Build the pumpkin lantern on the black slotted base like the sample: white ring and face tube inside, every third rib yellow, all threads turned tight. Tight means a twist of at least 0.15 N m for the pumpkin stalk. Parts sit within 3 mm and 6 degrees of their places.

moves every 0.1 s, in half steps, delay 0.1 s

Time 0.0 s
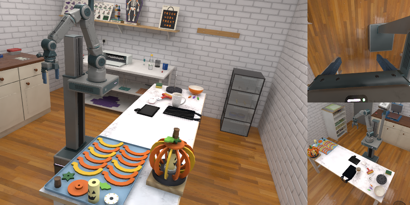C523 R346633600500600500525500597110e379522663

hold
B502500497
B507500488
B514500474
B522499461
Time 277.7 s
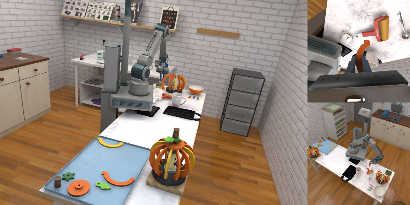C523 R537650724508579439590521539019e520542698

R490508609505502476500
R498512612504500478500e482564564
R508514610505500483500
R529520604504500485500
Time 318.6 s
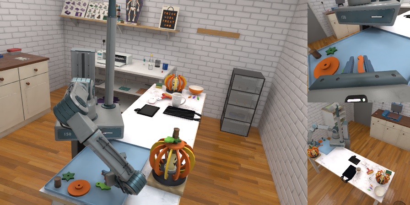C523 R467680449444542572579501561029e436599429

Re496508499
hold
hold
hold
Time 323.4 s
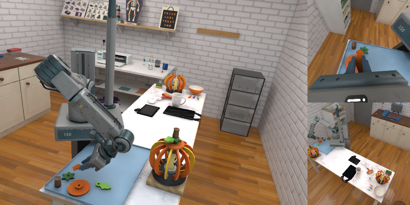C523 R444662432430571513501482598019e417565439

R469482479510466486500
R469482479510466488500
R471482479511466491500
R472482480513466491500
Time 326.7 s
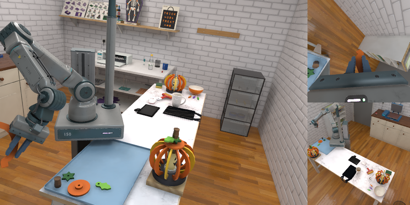C523 R396632402450582472427443463019e368546474

B488500516
B481500526
R501498502500498500500 B475499535
B469499544
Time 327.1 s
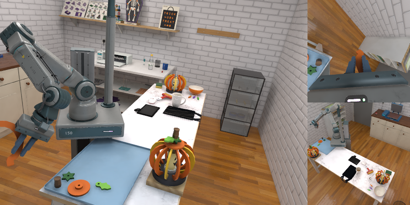C523 R400632405451582470428443460019e369546477

R501498502 B463498550
R502500501 B458498555
B454497562
B450497567
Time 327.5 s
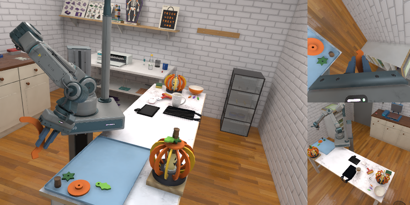C523 R415632419456582463435443450019e374546486

B446496572
R499498502 B443496575
B440495579
B439495581
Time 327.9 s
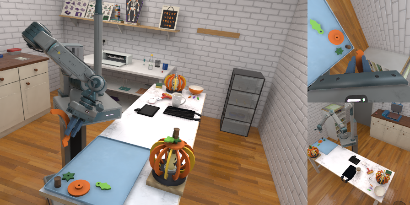C523 R432632444465582454448443437019e379546500

B438495582
B438495581
B438495581
B439495580
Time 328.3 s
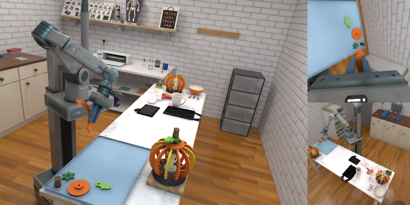C523 R446632477477582447465443426019e380546517

B440495577
B442495574
B446496570
B450496565
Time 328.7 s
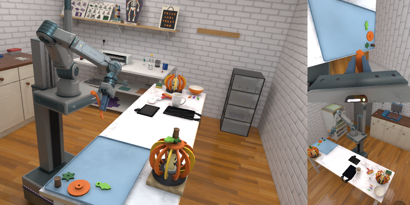C523 R450632510491582443484443420019e376546534

B454497559
B458497554
B463497547
R501500498 B469498540
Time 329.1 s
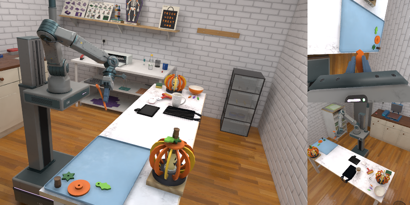C523 R447632537502582443499443418019e371546546

B475498530
B481499522
R501502498 B487499515
R499502498 B494499508
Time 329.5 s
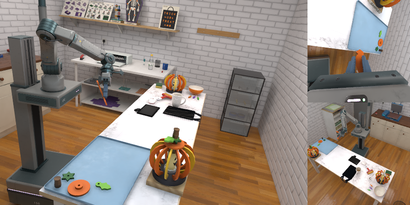C523 R444632551508582443508443419019e366546552

B500499505
R502500499 B506499509
B512499518
B518499529
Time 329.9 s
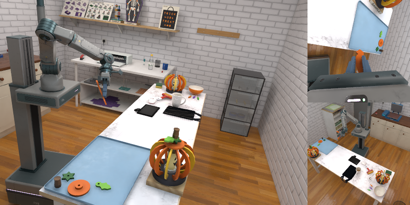C523 R444632552508582443509443419019e366546553

B523500538
R501500502 B528500546
B534501554
B539502561
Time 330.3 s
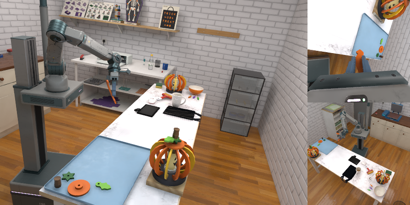C523 R458632561513582444515443419019e381546555

B543503567
R501500502 B547504571
B551504575
B555505578
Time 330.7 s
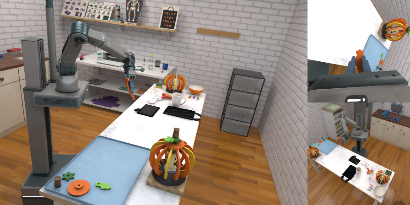C523 R484632583522582447528443423019e409546565

B558506581
B561506584
B563507583
B564507584
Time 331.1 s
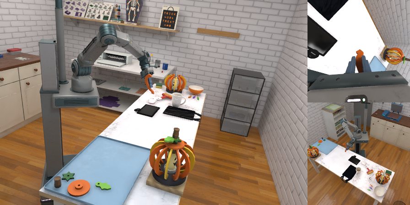C523 R513632620534582454545443432019e444546585

B565507584
B566507582
B566507582
R499500502 B565507581
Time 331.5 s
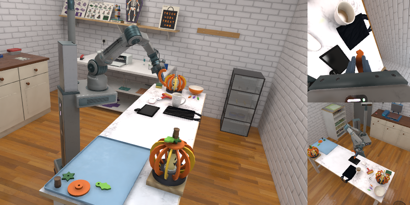C523 R535632668544582464561443446019e477546616

B563506578
B562506575
B560506573
B558506571
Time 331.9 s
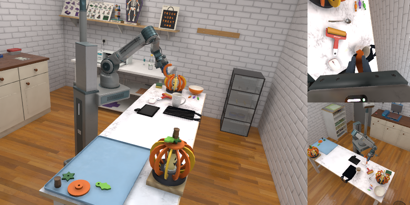C523 R544632719552582476573443463019e501546654

B554505567
B551505561
B547504555
R501498498 B543504549
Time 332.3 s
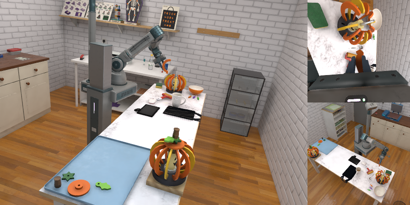C523 R541632764556582488579443480019e513546691

B538503542
B533502535
B528502527
R501500498 B522502521
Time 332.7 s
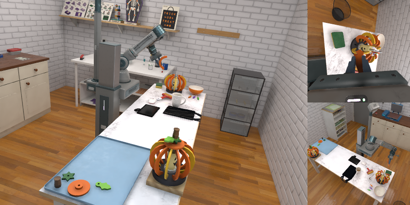C523 R533632795557582497582443492019e517546719

R501500498 B517501514
R501500496 B511501507
B506501503
hold
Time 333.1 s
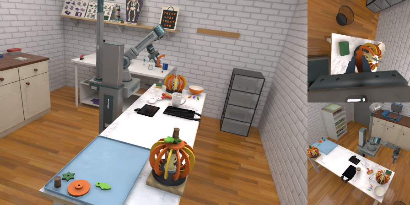C523 R529632808557582500582443498019e517546731

hold
hold
hold
hold
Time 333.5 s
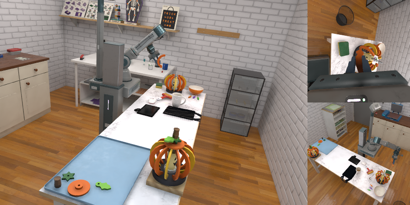C523 R529632808557582500582443497019e517546731

R506510500498504499500 B500500500
R511520497498508501500
R511522499498508501500
R511518497498506501500
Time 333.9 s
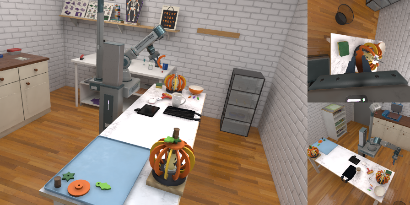C523 R530634808557582498582443495019e518547732

R506510500
hold
hold
hold
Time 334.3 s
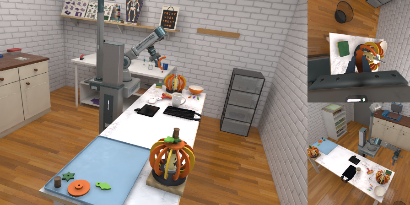C523 R532637807556582495582443494019e519549734

hold
R509518496496508501500
R518536495493516502500
R524546494491524504500e521540537
R523544492489532503500e521546543
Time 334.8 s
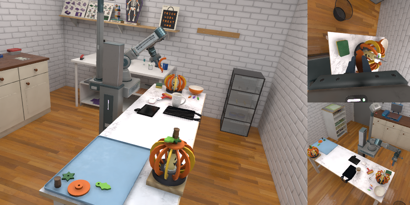C523 R534640807555583490582444491019e521551737

R521544491487534503500e518548547
R521544491486534504500
R521544491486534504500
R522544489486534504500
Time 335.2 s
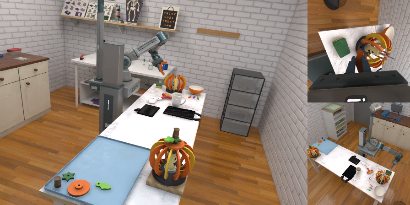C523 R539650805548582469580444476019e525561746

R521544491486534504500
R521542491486534504500
R522542489487534503500e514560531
R522540488487534503500
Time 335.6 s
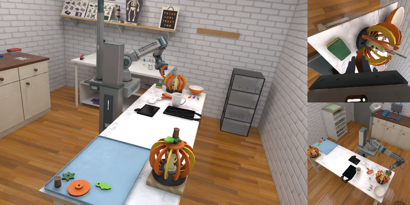C523 R543660803534579449573444462019e527572754

R523540484486534504500
R526536480488532505500e504546524
R529532477493520502500e500524515
R529524477496508499500e501510502
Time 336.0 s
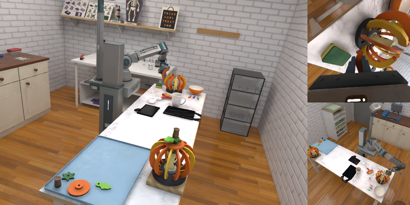C523 R549669800517574435564441450019e529584760

R517514484
R506506493500500500500
hold
hold
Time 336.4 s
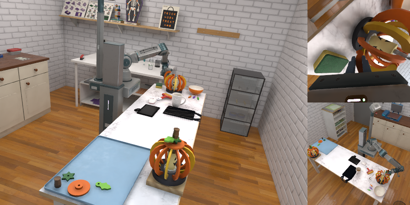C523 R553672796515573433562440449019e530586760

hold
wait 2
R490500512
R479500523500498500500
R475500528500496500500
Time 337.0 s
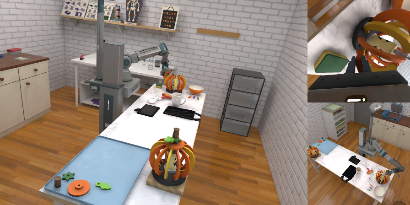C523 R552672797515573433562440449019e529586761

R478500525500496500500
R488500513
hold
hold
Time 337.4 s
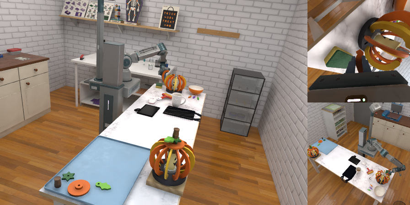C523 R548672802516573433563440450019e527587765

hold
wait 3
R516500488500498500500
R532502476
R542504468
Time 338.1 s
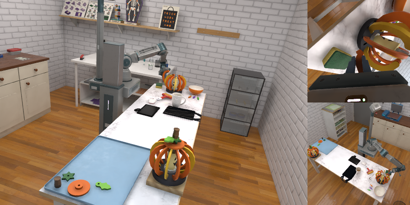C523 R550672801517573433563440451019e527586764

R543506466
R535504472
R524504480e512504480
R513502489
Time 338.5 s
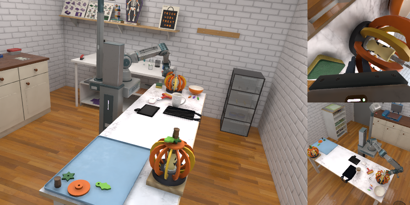C523 R558673794517573434563440451019e530586759

hold
hold
hold
R500502500
R500504500
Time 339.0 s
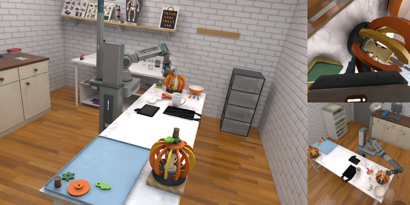C523 R559674793517573434563440451019e531587758

R498506499
R498508499
R500510500
R499510502
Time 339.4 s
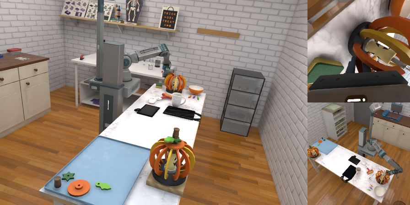C523 R559675793517573434563440451019e531587758

R499508502
R500508500502498501500
R500510500
R500510500
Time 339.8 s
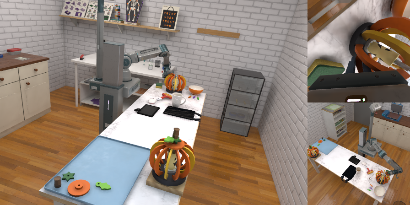C523 R559677793517573434564441451019e531589759

R500508500
R500508500
R499510502
R499510502
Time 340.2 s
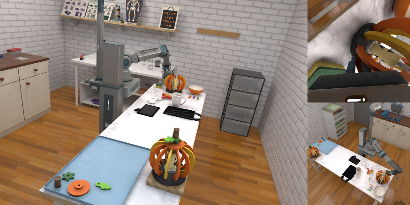C523 R559679793517573434564441451019e532590759

R499508502
R500500500500500500500
hold
hold
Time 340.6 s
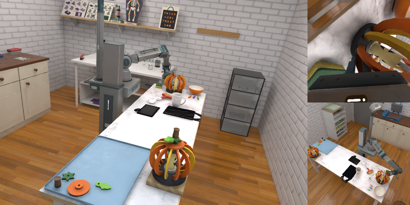C523 R559680793517573433564440451019e531590759

hold
hold
hold
R500500500500500500510
hold
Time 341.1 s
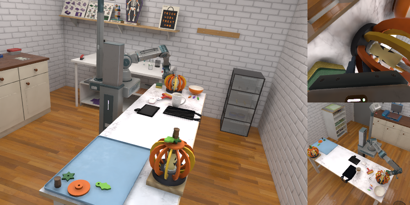C523 R559680793517573434564440451023e531590759

hold
R495492511
R490478528
R473468544502500499500
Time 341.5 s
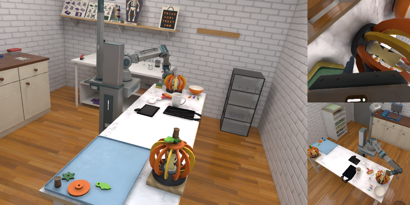C523 R558678795517573434564440451029e531590760

R452466547507498496517
R430466536510496493500
R417466516509496490500e485448496
R415468486510496488500e490440476
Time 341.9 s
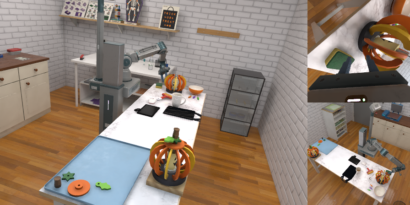C523 R547671803522576438562441449046e527584764

R424470452510498488500e493430459
R445470422508498488500e495424443
R467472403506498487500e494426434
R490478395506498487500e494432426
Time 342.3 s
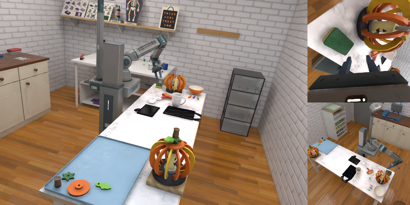C523 R532665792531577444558438447046e525569756

R508482390503498488500e495440424
R527486391501498490500e495448424
R540492395501496490500e495456424
R550494398503496490500e491462421
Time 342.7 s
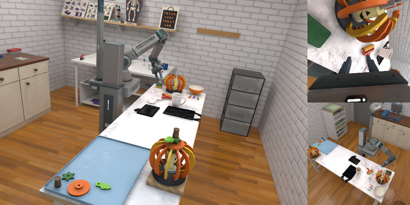C523 R535661769539575447554435446046e523556740

R557494402505494491500e489464420
R563494408508492492500e486466417
R568494413510492493500e480468415
R570492414512490493500e474470414
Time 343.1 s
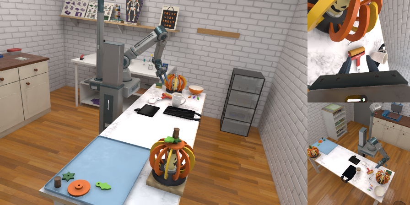C523 R548660748546575453552434445046e521548722

R571488416514488494500e467470412
R570486414516486494500e460468414
R564484412516484496500e453470416
R553480409513482497500e446470420
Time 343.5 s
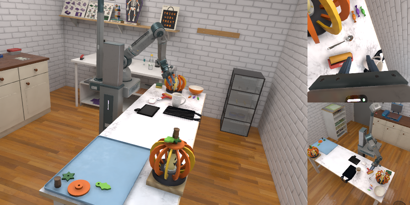C523 R564658730553578466555438443046e514541703

R542476404513482499500e437472428
R530474400512482503500e431470437
R519474397509482505500
R506474398509482505500
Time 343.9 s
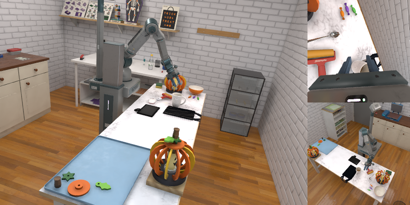C523 R572653709555581481563444446046e501535687

R494472396509482505500
R484474396505482505500
R477482396502484507500
R473498397497488510500
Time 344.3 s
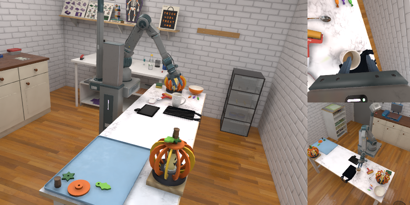C523 R570647686554584492572449452046e487528683

R469514396489492511500
R467526395481494515500
R468534393478498519500e550514535
R476532393479496521500e561524528
